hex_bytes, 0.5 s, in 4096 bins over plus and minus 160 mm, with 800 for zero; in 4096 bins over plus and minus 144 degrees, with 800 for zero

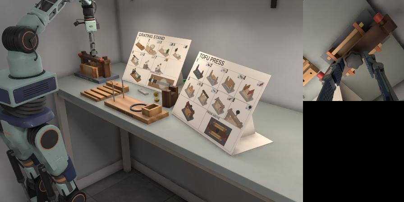R -373 445 1976, 0 100 0, -24 0 97, 52. Base. Camera 612, -2 37 93, 100 5 0

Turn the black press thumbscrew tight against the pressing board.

8008008008008007FACDA800800800
